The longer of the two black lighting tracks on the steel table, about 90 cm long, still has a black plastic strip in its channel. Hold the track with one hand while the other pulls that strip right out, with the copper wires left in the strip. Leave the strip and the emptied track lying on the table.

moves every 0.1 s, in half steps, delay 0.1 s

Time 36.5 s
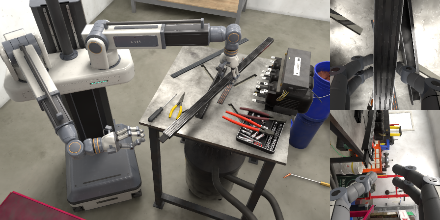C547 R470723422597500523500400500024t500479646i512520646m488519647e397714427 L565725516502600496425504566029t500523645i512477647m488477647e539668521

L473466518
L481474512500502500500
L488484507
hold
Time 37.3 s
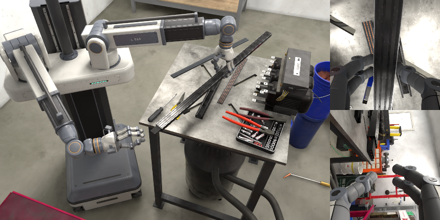C547 R470723422597500523500400500024t500479646i512520646m488519647e397714427 L561721519501600496426503567029t500523645i512477647m488477647e535664523

R508522514500506500500
R511528517500506500500
R509526515500506500500
R507520512500504500500
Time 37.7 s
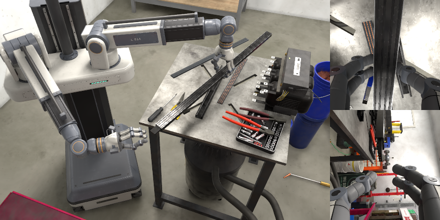C547 R472729425598500519500400500024t500479646i512520646m488519647e398718431 L561721519501600496426503567029t500523645i512477647m488477647e536664523

R502508506
hold
hold
R497498500
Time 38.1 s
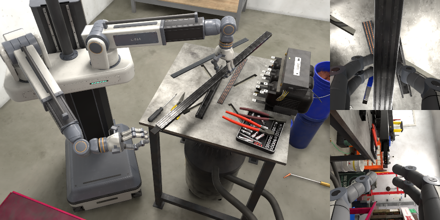C547 R473730425598500518500400500024t500479646i512520646m488519647e399719432 L561721519501600496426503567029t500523645i512477647m488477647e536664523

hold
R496498498
hold
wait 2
R504494505499510498500
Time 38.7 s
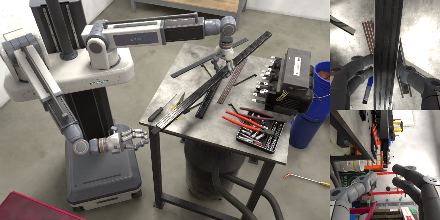C547 R473730425598500518500400500024t500479646i512520646m488519647e399719432 L561721519501600496426503567029t500523645i512477647m488477647e536664523

R509492511499518498500
R512492516500520500500
R515494519500518500500
R522494526
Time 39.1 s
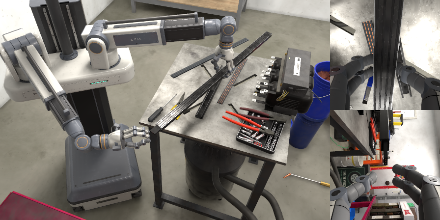C547 R475729427600500508500400500024t500479646i512520646m488519647e400718441 L561721519501600496426503567029t500523645i512477647m488477647e536664523

R529494534502504499500
R530496535
R523498530
R513498517
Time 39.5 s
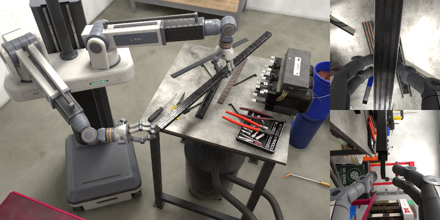C547 R480729432600500504500400500024t500479646i512520646m488519647e403718446 L561721519501600496426503567029t500523645i512477647m488477647e536664523

hold
hold
Rt500504500i500496500m500496500
Rt500505500i500495500m500495500
